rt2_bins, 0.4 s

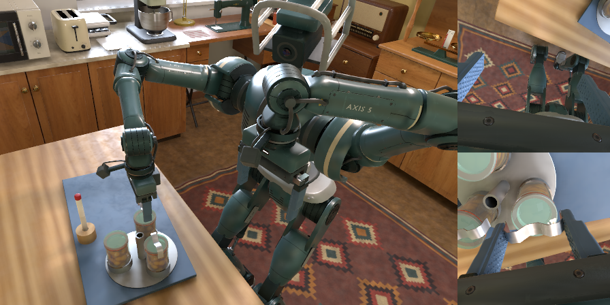R 468 -85 141, 0 0 -100, -28 -96 0, 63. L 398 242 385, 0 0 -100, 0 -100 0, 110. Base. Camera 798 526 818, -58 -57 -58, -73 68 7

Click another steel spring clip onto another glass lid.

0 127 128 111 128 128 129 135 128 128 128 128 128 128 0 128 128 128
